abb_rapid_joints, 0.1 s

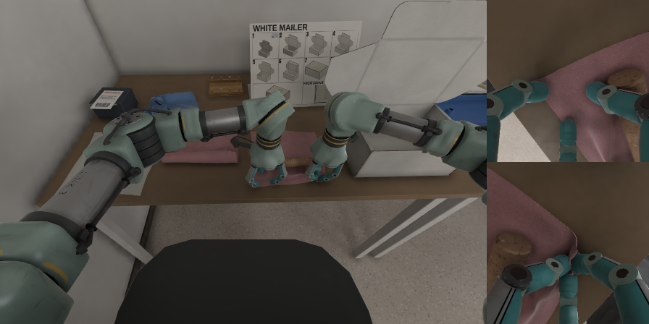R joints 76 44 -84 104 113 -107 -86, 485 -226 15, 0 0 -100, -100 0 0, 1, tips 0 -5 147, 7 7 146, -9 6 143. L joints 76 3 -84 85 -142 115 51, 476 -61 17, 0 1 -100, 99 14 0, 41, tips 0 29 147, 25 -15 146, -25 -14 146. Torso joints 307. Base. Head 0 50. Camera 103 -2 537, 64 0 -77, 0 -100 0
T_ROB_R: MoveAbsJ [75.9,44.3,-83.9,104.3,113.5,-107.4,-86.4], vmax, fine, tool0;
T_ROB_R: g_MoveTo 0.9;
T_ROB_R: Set_thumb [0.0,-4.9,146.5];
T_ROB_R: Set_index [7.2,6.6,146.4];
T_ROB_R: Set_middle [-9.1,5.8,142.8];
T_ROB_L: MoveAbsJ [76.1,3.3,-84.4,84.8,-142.5,114.7,50.5], vmax, fine, tool0;
T_ROB_L: g_MoveTo 41.4;
T_ROB_L: Set_thumb [0.0,28.6,146.7];
T_ROB_L: Set_index [24.9,-14.7,146.3];
T_ROB_L: Set_middle [-24.9,-14.1,146.3];
Set_torso [307.1];
Set_base [0.0,0.0,0.0];
Set_head [0.0,50.0];

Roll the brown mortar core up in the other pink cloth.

T_ROB_R: MoveAbsJ [75.6,44.2,-84.0,104.1,113.3,-107.2,-86.6], vmax, fine, tool0;
T_ROB_R: g_MoveTo 16.3;
T_ROB_R: Set_thumb [0.0,16.7,132.2];
T_ROB_R: Set_index [-19.3,-11.4,125.1];
T_ROB_R: Set_middle [8.9,-5.2,130.1];
T_ROB_L: MoveAbsJ [75.8,3.2,-84.5,84.5,-142.6,114.4,50.5], vmax, fine, tool0;
T_ROB_L: g_MoveTo 42.2;
T_ROB_L: Set_thumb [0.0,28.8,146.7];
T_ROB_L: Set_index [25.0,-14.7,146.2];
T_ROB_L: Set_middle [-24.4,-14.0,146.1];
Set_base [-0.1,0.0,0.0];
